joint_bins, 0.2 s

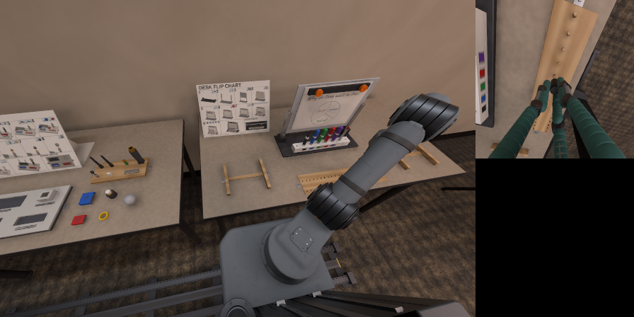R joints 59 1 39 85 -17 66 131, 346 -501 92, 1 1 -100, -50 -86 -1, 18. Torso joints 688. Base. Camera 13 156 734, 60 -11 -79, -17 -98 0

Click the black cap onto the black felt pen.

123 126 121 129 125 136 133 0 128 128 128 128
